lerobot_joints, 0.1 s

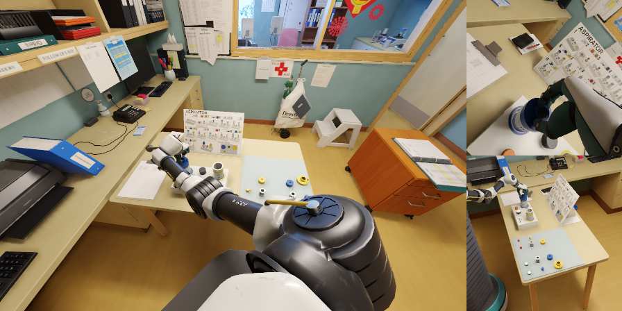R joints 48 -4 39 -28 -60 46, 678 -249 940, 0 0 -100, 82 -58 0, 25, tips 15 25 124, 24 64 126, 6 65 125, -11 43 56, -22 42 51. Torso joints 457. Base. Head -43 45. Camera 53 -58 1561, 52 -48 -71, -68 -73 0
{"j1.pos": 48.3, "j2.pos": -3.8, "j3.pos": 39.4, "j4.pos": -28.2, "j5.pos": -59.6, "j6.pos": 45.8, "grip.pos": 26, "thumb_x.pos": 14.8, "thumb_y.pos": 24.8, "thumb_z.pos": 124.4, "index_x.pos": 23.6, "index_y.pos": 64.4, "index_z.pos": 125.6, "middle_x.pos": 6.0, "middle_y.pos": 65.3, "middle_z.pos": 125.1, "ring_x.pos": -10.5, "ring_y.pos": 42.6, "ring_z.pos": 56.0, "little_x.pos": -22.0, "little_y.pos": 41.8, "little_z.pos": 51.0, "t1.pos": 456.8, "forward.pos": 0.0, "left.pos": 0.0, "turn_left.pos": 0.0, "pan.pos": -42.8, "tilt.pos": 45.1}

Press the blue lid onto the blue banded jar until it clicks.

{"j1.pos": 48.3, "j2.pos": -3.8, "j3.pos": 39.5, "j4.pos": -28.1, "j5.pos": -59.8, "j6.pos": 45.7, "grip.pos": 10, "thumb_x.pos": 16.6, "thumb_y.pos": 41.0, "thumb_z.pos": 120.3, "index_x.pos": 22.3, "index_y.pos": 56.3, "index_z.pos": 123.3, "middle_x.pos": 5.9, "middle_y.pos": 58.2, "middle_z.pos": 122.3, "ring_x.pos": -10.3, "ring_y.pos": 42.5, "ring_z.pos": 56.0, "little_x.pos": -21.6, "little_y.pos": 41.8, "little_z.pos": 50.9, "t1.pos": 456.8, "forward.pos": 0.1, "left.pos": 0.0, "turn_left.pos": 0.0, "pan.pos": -42.8, "tilt.pos": 45.1}
